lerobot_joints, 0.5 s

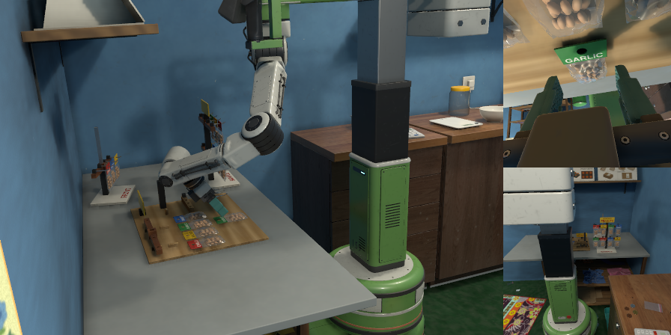R joints -71 60 119 99 -78 -96 -40, 550 51 858, -57 -2 -82, 2 -100 1, 64. Torso joints 548. Base. Camera 899 1550 1459, -29 -91 -29, -95 31 -6
{"j1.pos": -70.5, "j2.pos": 60.4, "j3.pos": 118.6, "j4.pos": 98.5, "j5.pos": -77.6, "j6.pos": -96.2, "j7.pos": -40.3, "grip.pos": 68, "t1.pos": 548.5, "forward.pos": 0.0, "left.pos": 0.0, "turn_left.pos": 0.0}

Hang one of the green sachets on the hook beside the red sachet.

{"j1.pos": -70.1, "j2.pos": 58.9, "j3.pos": 119.6, "j4.pos": 95.7, "j5.pos": -76.0, "j6.pos": -94.9, "j7.pos": -39.5, "grip.pos": 68, "t1.pos": 548.5, "forward.pos": 0.0, "left.pos": 0.0, "turn_left.pos": 0.0}
